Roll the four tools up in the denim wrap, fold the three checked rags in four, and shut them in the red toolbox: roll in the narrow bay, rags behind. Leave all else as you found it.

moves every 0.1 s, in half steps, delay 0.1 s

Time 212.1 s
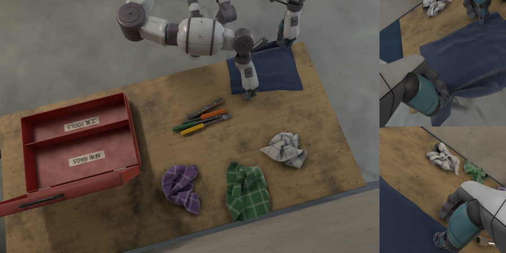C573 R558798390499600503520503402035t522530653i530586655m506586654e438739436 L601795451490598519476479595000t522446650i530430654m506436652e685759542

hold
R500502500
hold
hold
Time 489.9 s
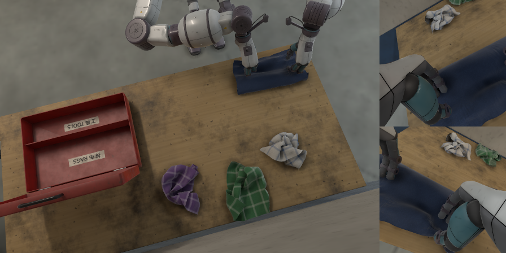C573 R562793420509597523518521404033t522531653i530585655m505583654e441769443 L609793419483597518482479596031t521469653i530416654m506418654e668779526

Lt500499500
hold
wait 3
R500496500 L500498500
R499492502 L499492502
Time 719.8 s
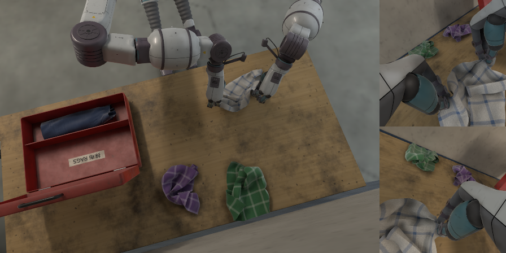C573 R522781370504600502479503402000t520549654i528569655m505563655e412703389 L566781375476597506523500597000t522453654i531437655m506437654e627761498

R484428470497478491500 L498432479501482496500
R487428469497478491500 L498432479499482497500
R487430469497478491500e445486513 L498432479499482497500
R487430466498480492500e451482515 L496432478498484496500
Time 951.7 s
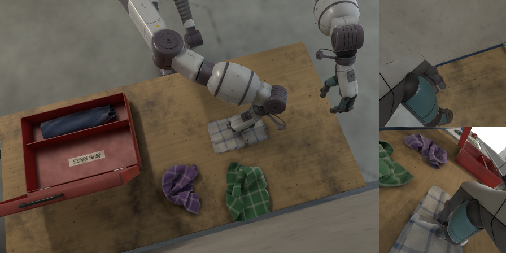C573 R547799341498600500404498473000t520542653i532562654m505561655e474733399 L631762357488598485454508588050t521477653i530407655m506407654e629751496

R500506500
hold
hold
R499508497
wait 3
R500506500
hold
R498508499
hold
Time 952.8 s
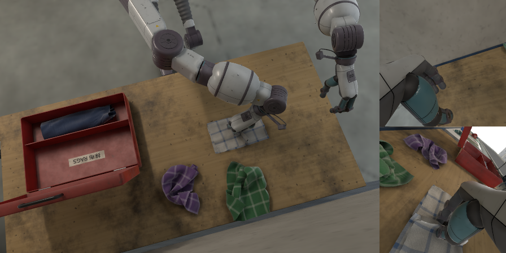C573 R547799341498600500404498473000t520542653i532562654m505561655e474733399 L631762357488598485454508588050t521477653i530407655m506407654e629751496

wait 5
R501502498
R500500500
R500494500i497481491
R498484499
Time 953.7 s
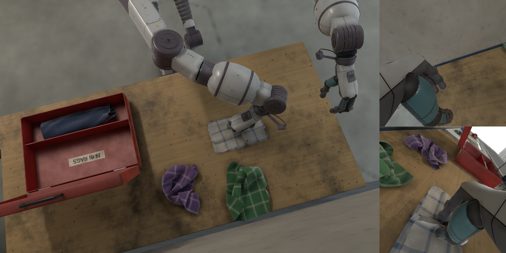C573 R547799341498600500404498473000t520542653i532562654m505561655e474733399 L631762357488598485454508588050t521477653i530407655m506407654e629751496

R498476499
R500472500t506534487i500480491
R500470500i500480491
R500470500e499474502
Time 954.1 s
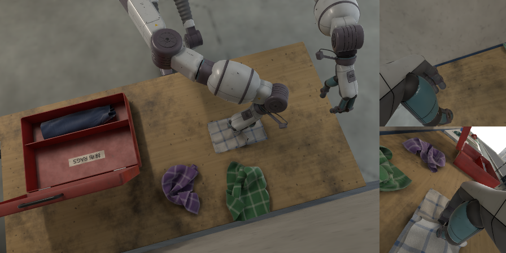C573 R547794341498600500404498473000t519542653i528562654m505561655e474731399 L631762357488598485454508588050t521477653i530407655m506407654e629751496

R500470500t506534486e501468503
R500470500e501472503
R500474500e501478503
R500478500e499484502
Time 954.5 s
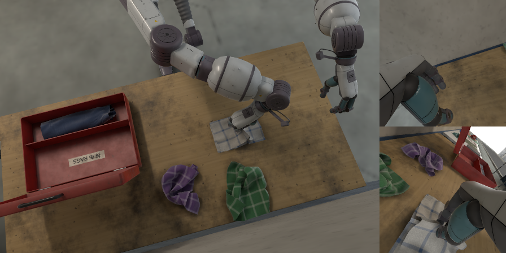C573 R547788341498600500404498473000t520542654i530561654m505562655e474725400 L631762357488598485454508588050t521477653i530407655m506407654e629751496

R500484500e499488502
R500490500e502492501
R501494498
hold
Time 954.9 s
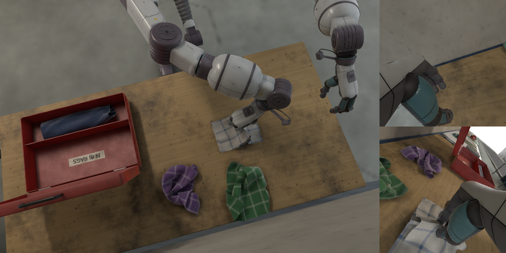C573 R547785341498600500404498473000t520542654i530561654m505562655e474723400 L631762357488598485454508588050t521477653i530407655m506407654e629751496

hold
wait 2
R500498500
R500492500
R500484500
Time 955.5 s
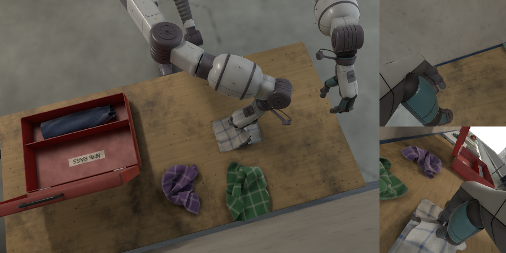C573 R547785341498600500404498473000t520542654i530561654m505562655e474723400 L631762357488598485454508588050t521477653i530407655m506407654e629751496

R500478500e499478504
R499474502e499472504
R499470502e499472504
R500470500e501476506
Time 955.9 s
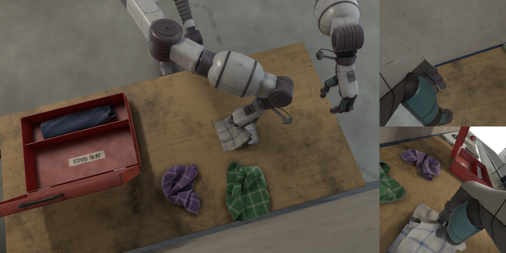C573 R547780341498600500404498473000t520542654i530561654m505562655e474719401 L631762357488598485454508588050t521477653i530407655m506407654e629750496

R501474498e501482506
R502480501e502486504
R502490501e499490504
R500494500
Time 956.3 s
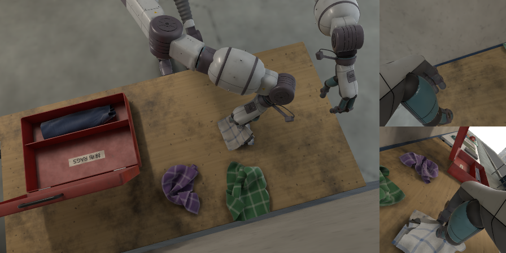C573 R547775341498600500404498473000t520542654i530561654m505562655e474715401 L631762357488598485454508588050t521477653i530407655m506407654e629751496

hold
hold
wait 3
R497494501
R494488501
